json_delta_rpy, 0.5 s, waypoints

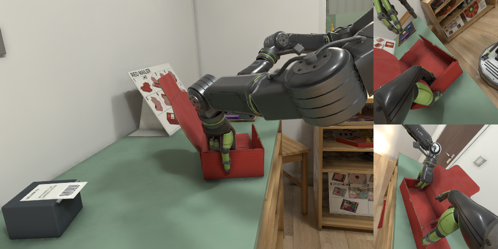R 479 -168 935, 12 18 -98, 55 81 21, 96, tips 15 -12 123, 24 104 125, 7 106 125, -10 40 66, -22 39 60. L 513 59 818, -2 11 -99, -2 99 11, 4, tips 16 -36 124, 23 -56 125, 6 -53 124, -10 -43 56, -22 -41 52. Base. Camera 327 802 1132, 35 -90 -25, -94 -34 -10

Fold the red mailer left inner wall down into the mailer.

{"right": {"position": {"x": -48.9, "y": -51.8, "z": -10.3}, "rotation": {"roll": 3.7, "pitch": 8.9, "yaw": -18.7}, "index": {"index_x": 0.2, "index_y": 1.7, "index_z": -0.7}, "middle": {"middle_x": 0.4, "middle_y": 0.8, "middle_z": 0.2}, "ring": {"ring_x": -0.2, "ring_y": -0.4, "ring_z": 0.7}, "little": {"little_x": 0.2, "little_y": 0.1, "little_z": 0.0}}, "left": {"position": {"x": -17.8, "y": 23.4, "z": -1.2}, "rotation": {"roll": 0.1, "pitch": 0.3, "yaw": -10.7}, "grip": 0.00, "thumb": {"thumb_x": 1.9, "thumb_y": -30.0, "thumb_z": -14.0}, "index": {"index_x": -2.0, "index_y": 16.0, "index_z": -7.0}, "middle": {"middle_x": -0.8, "middle_y": 10.6, "middle_z": -6.2}, "ring": {"ring_x": -0.1, "ring_y": 0.2, "ring_z": 0.7}, "little": {"little_x": 0.9, "little_y": -0.1, "little_z": 0.3}}}
